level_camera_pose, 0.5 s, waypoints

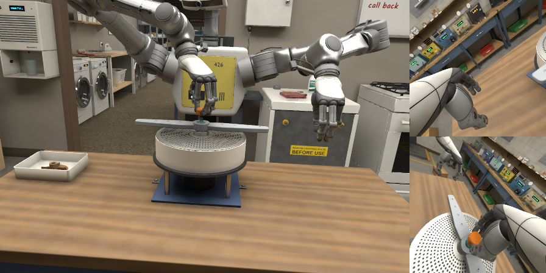R 0 190 832, -1 100 0, 56 0 -83, 25, tips 15 28 134, 26 70 135, 6 68 135, -11 46 60. L 316 230 784, 0 100 0, 6 0 100, 58, tips 13 -14 134, 25 -88 136, 7 -88 136, -11 -43 71. Base. Camera 1245, 1 31 95, 100 -4 0
R500548458499600500556500417025t500500500i500500500m500500500r500500500 L579557446500600500506500600058t500500500i500500500m500500500r500500500 B500500500

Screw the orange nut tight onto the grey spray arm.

R500548458500600500556500417010t501527491i498485495m500486495r500499501 L579557446500600500506500600057r500500499
